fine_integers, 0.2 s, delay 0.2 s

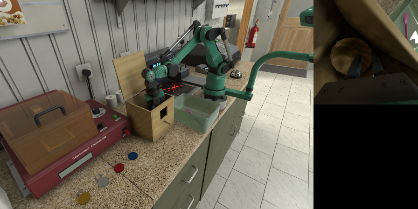R 324 -116 82, -21 6 -98, -75 63 20, 22. Camera 777 263 469, -65 -56 -52, -63 78 -4
32399,-11581,8228,12713,-26830,-2203,2212

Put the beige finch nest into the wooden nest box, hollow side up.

32127,-11344,16353,12738,-27153,-2068,2212
